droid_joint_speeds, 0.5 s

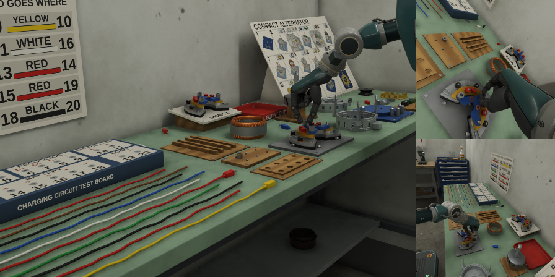R joints 46 75 -65 106 67 -40 13, 509 -304 59, -1 0 -100, 93 37 -1, 2, tips 15 35 124, 17 58 125, 6 45 63, -10 41 57, -21 41 52. Torso joints 764. Base. Camera -178 815 368, 66 -71 -27, -74 -67 -4

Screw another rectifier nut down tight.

[-0.51, -0.46, 0.66, 0.25, -1.22, -1.35, 2.00, 1.00, 0.000, 0.000, 0.000, 0.000, 0.000, 0.000, 0.000, 0.000, 0.000, 0.000, 0.000, 0.000, -0.001, 0.003, -0.003, 0.002, 0.000, 0.000, 0.000]
